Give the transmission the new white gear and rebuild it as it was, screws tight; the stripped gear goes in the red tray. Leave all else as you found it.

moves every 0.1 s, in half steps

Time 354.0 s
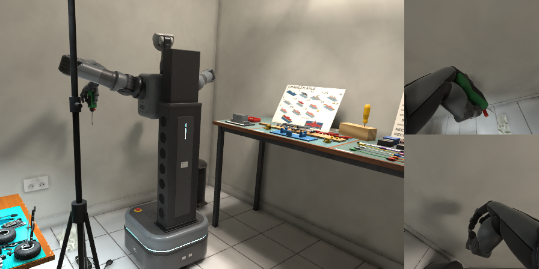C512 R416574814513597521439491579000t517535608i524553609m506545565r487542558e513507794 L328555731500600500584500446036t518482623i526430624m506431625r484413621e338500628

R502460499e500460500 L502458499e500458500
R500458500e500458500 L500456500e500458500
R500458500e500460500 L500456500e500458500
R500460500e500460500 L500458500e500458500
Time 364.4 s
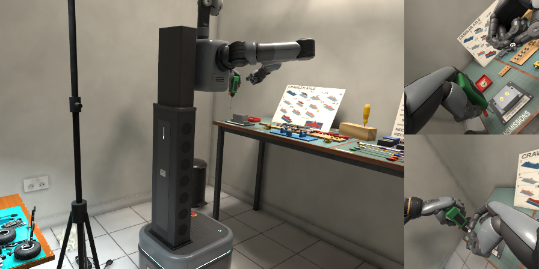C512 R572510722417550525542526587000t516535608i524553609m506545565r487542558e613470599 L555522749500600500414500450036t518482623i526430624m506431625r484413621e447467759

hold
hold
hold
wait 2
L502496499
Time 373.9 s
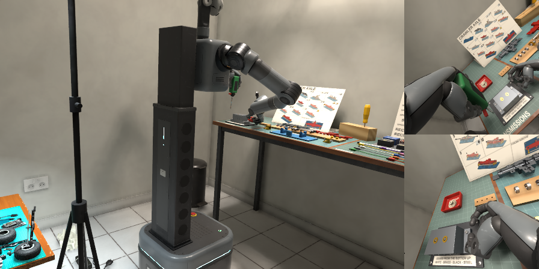C512 R583573727441552562581540543006t517530608i525563609m506543575r487540567e601519599 L555522749500600500414500450036t518482623i526430624m506431625r484413621e447467759

L514498489
L534500478500500497500
L554500465499500496500
R502500499 L566498458499500496500
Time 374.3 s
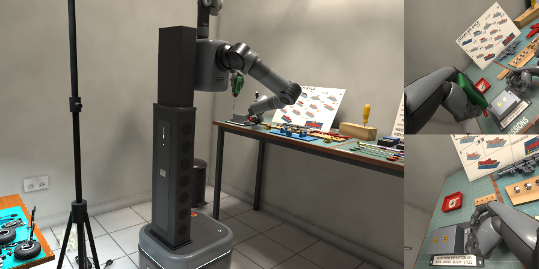C512 R583573727441552562581540543006t517530608i525563609m506543575r487540567e601520599 L561522745502600500414501450036t518482623i526430624m506431625r484413621e454470761

L572498453499500496500e584516515
L571502454499500496500
L564514459499500493500
L552530466499500493500
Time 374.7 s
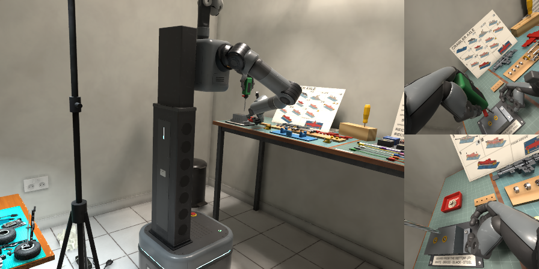C512 R584573727441551562581540543006t517530608i525563609m506543575r487540567e601519599 L577524736505600499414504450036t518482623i526430624m506431625r484413621e472474763

L529536482
L508538494
L499536498
L497534500
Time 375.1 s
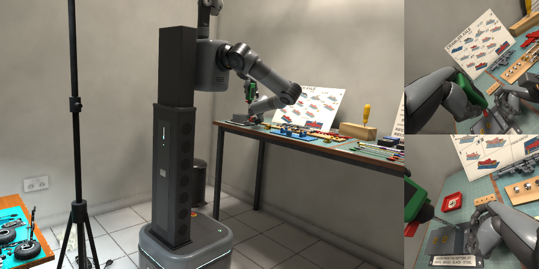C512 R583573727441552562581540543006t517530608i525563609m506543575r487540567e602519599 L581532733507600499414505450036t518482623i526430624m506431625r484413621e477479763

L498522501
L500506500
hold
hold
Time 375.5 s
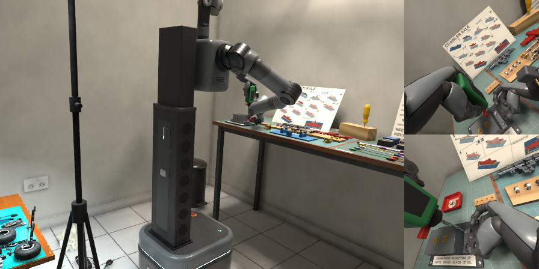C512 R583573727441551562581540543006t517530608i525563609m506543575r487540567e602519599 L580536733507600499414505450036t518482623i526430624m506431625r484413621e477480763

L499496496
L499496493500500497500
hold
L500498497500500500500
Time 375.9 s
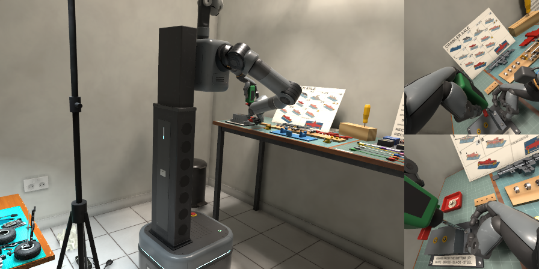C512 R583573727441551562581540543006t517530608i525563609m506543575r487540567e602519599 L580535732508600499414506450036t518482623i526430624m506431625r484413621e477480763

hold
hold
L500498500
L500502500
L498508501
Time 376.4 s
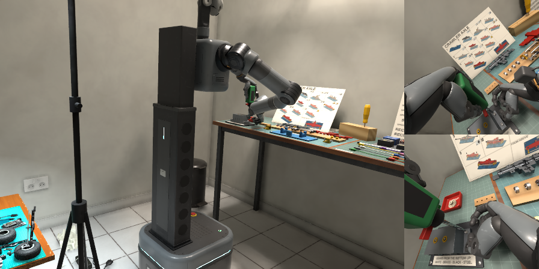C512 R583573727441551562581540543006t517530608i525563609m506543575r487540567e602519599 L581536732507600499414506450036t518482623i526430624m506431625r484413621e477480763

L497514500
L497518500
L499520498
L498522501
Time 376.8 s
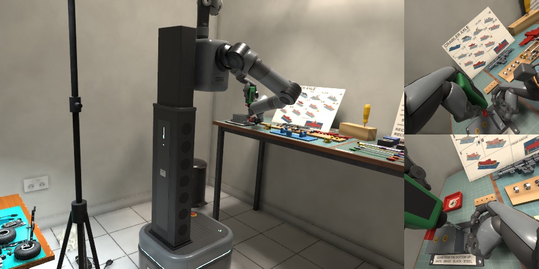C512 R583572727441552562581540544006t517530608i525563609m506543575r487540567e601519599 L580537732508600499414506450036t517482623i526430624m506431624r484413621e477481763

hold
hold
L501522502
hold
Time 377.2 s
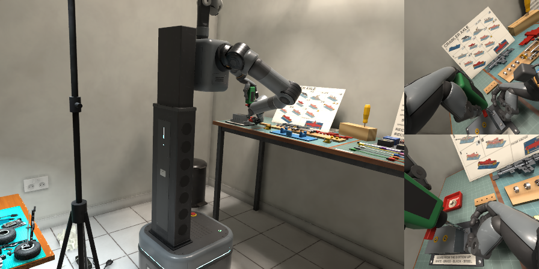C512 R583572727441552562581540544006t517530608i525563609m506543575r487540567e601519599 L581537732508600499414506450036t517482623i526430624m506431624r484413621e477481763

hold
hold
hold
hold
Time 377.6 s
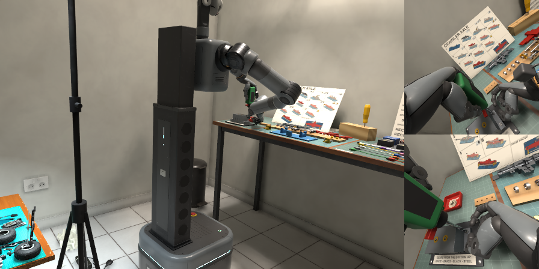C512 R583572727441551562581540544006t517530608i525563609m506543575r487540567e601519599 L581538732508600499414506450036t517482623i526430624m506431624r484413621e478481763

hold
hold
hold
L498520504
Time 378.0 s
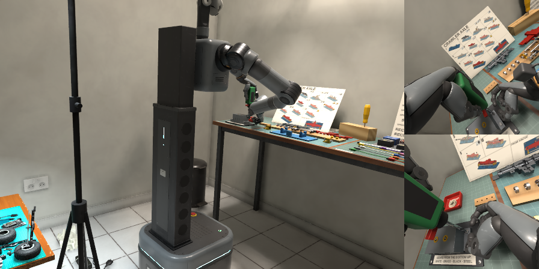C512 R583572727441551562581540544006t517530608i525563609m506543575r487540567e602519599 L581538732507600499414506450036t517482623i526430624m506431624r484413621e478481763

hold
L497520502
hold
hold
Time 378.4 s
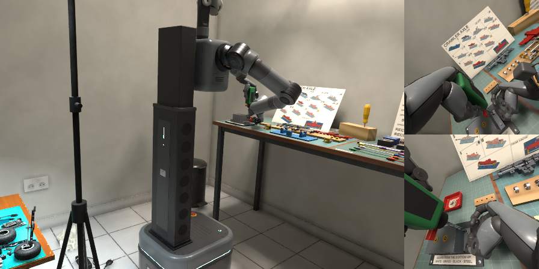C512 R583572727441551562581540544006t517530608i525563609m506543575r487540567e601519599 L581538732508600499414506450036t517482623i526430624m506431624r484413621e477482763

L500520503
hold
hold
hold
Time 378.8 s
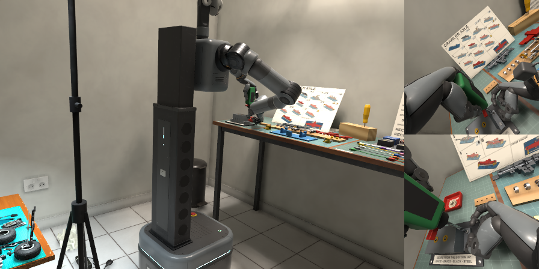C512 R583572727441551562581540544006t517530608i525563609m506543575r487540567e601519599 L581538732508600499414506450036t517482623i526430624m506431624r484413621e477482763

L498520501
hold
hold
hold
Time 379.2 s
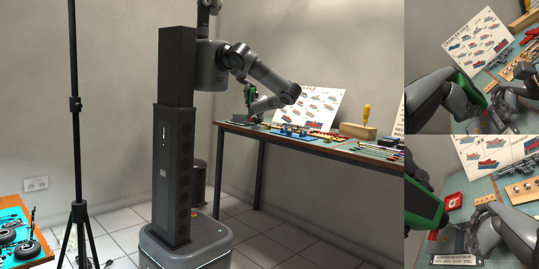C512 R583572727441552562581540544006t517530608i525563609m506543575r487540567e602519599 L580539732508600499414506449036t518482623i526430624m506431624r484413621e477482763

L500518503
hold
L502518499
hold
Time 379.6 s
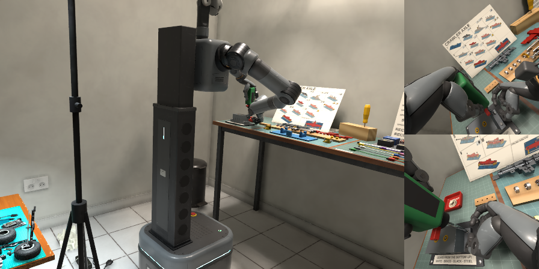C512 R583572727441552562581540544006t517530608i525563609m506543575r487540567e602519599 L580539733508600499415506448035t523483623i526430624m506433624r484413621e477482763

hold
R503502500
hold
L500512497498496501500
L500508497498486501500
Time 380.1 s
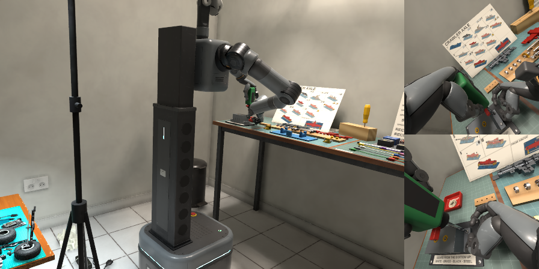C512 R583572727441552562581540544006t517530608i525563609m506543575r487540567e602519599 L580539733507600500415506448035t523483623i526430624m506433624r484413621e478482763

L499504498500482500500
R501500502 L497498500500482500500
L496492501500488500500
L498486501
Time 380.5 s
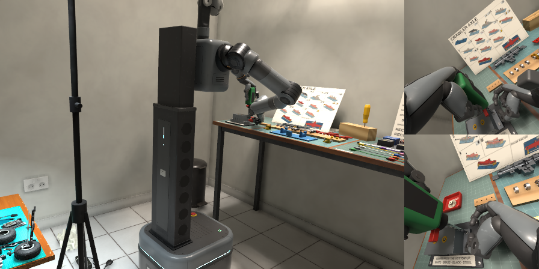C512 R584573727441551562581540543006t517530608i525563609m506543575r487540567e602519599 L580538732507600500423506437036t519482623i526430624m506431624r484413621e481482762

hold
hold
hold
hold
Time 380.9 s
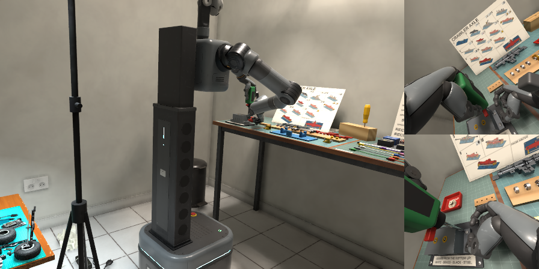C512 R584572727441551562581540543006t517530608i525563609m506543575r487540567e602519599 L580537733507600500423506436036t519482623i526430624m506431624r484413621e481481762

R502490493 L500484500
R507476487 L499470498
R514460479 L499454498
R515452470499498498500e521450475 L500446503500498500500
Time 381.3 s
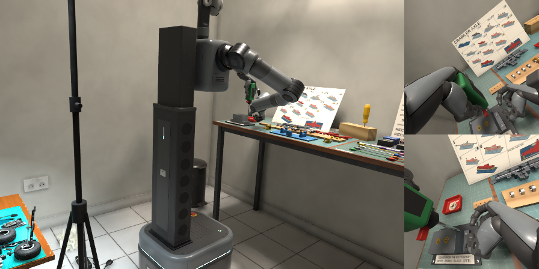C512 R585567724441552562581540543006t517530608i525563609m506543575r487540567e603516596 L580530733507600500423506436036t519482623i526430624m506431624r484413621e480479763

R519446459495492491500e527430470 L503442529500492500500
R523444448493488482500e527416463 L505444557500484500500
R524444440490484478500e523406458 L508456581500482500500
R524444437487480474500 L508466591500482500500
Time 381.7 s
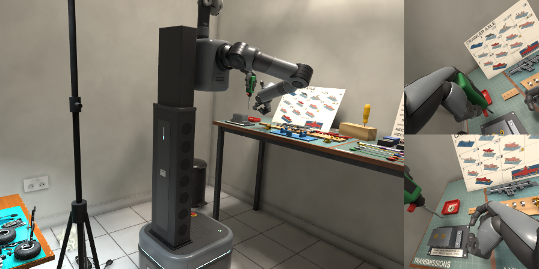C512 R590555712443563553581532548006t517530608i525563609m506543575r487540567e608499588 L582520746507600501430506428036t518482623i526430624m506431624r484413621e479474763

R523446436488478472500 L508476593500484500500
R523446436488480472500 L507478592502484499500
R523446436487480474500 L507480576502488499500
R522448438487480474500 L505482555499492498500
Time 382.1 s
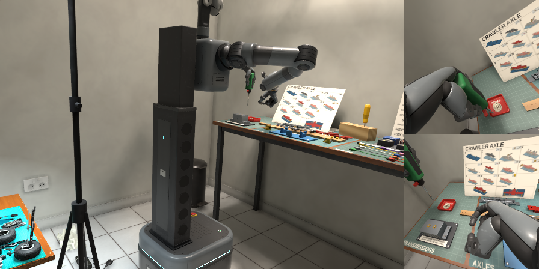C512 R596544698451578539579521558006t517530608i525563609m506543575r487540567e608480578 L584516764507600502438506422036t518482623i526430624m506431624r484413621e477473763

R520456448490482478500 L503488529
R514466460492486483500
R505482478495492491500 L498498501
L497498500503500500500
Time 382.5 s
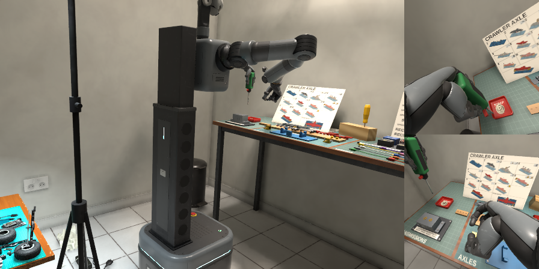C512 R598538691456584532576516563006t517530608i525563609m506543575r487540567e604470572 L584515766508600501439506421036t518482623i526430624m506431624r484413621e477473763

R500500500
hold
B500500498
B500500490
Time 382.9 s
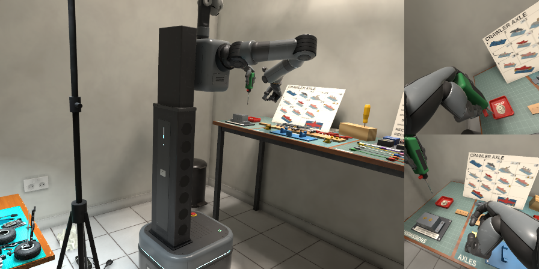C512 R598538691456584532576516563006t517530608i525563609m506543575r487540567e604470572 L584515766507600502439506421036t518482623i526430624m506431624r484413621e477473763

B500500474
R500500497 L503496498 B500500455
R503500495 L505496493 B500500441
B500500434
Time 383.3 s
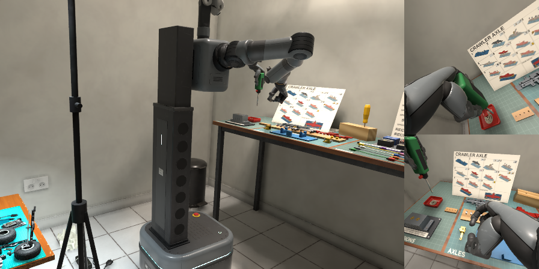C512 R605538675461584537584516552006t517530608i525563609m506543575r487540567e596470559 L601515752508600501429506430036t518482623i526430624m506431624r484413621e491473763

B500500433
L499498498 B500500437
B500500447
B500500462
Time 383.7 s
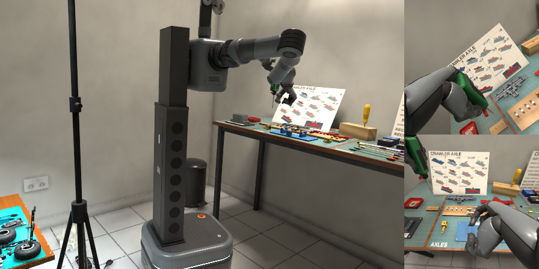C512 R611538654468584544592516536006t517530608i525563609m506543575r487540567e580470541 L620515730508600500417506444036t518482623i526430624m506431624r484413621e516473760

L497496502 B500500481
B502500492
R497500505 L495498507 B506500488
B511500472
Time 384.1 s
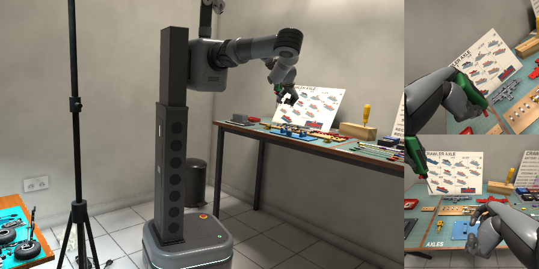C512 R612538650470584545593516533006t517530608i525563609m506543575r487540567e577470537 L624515726508600499415507447036t518482623i526430624m506431624r484413621e522473760

R503502498 L506500498 B517499455
L508498491 B522499442
B526498434
L502498496500500500500 B528498429
